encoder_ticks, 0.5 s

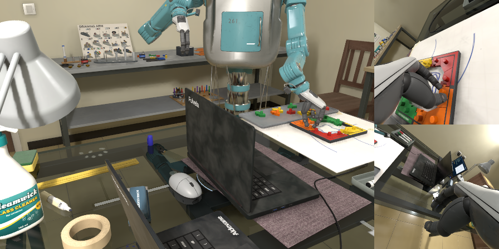R joints 36 46 -24 131 46 -94 33, 439 -230 290, 0 0 -100, 97 26 0, 31, tips 15 24 124, 24 70 125, 6 70 125. L joints 40 5 -21 53 -20 -88 94, 546 290 29, -1 -2 -100, -20 -98 3, 5, tips 15 -31 124, 16 -58 126, 7 -44 71. Torso joints 363. Base. Camera 1711 6 469, -91 -16 -37, -17 99 -1
2456,2574,1780,3538,2568,981,2419,31,15,24,124,24,70,125,6,70,125,2500,2100,1806,2651,1823,1050,3123,5,15,-31,124,16,-58,126,7,-44,71,363,0,0,2048

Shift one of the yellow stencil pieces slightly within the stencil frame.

2456,2573,1780,3539,2567,980,2420,32,15,24,124,24,70,125,6,70,125,2429,2198,1834,2830,1908,1092,2964,12,15,-28,124,15,-66,126,7,-44,73,363,0,0,2048
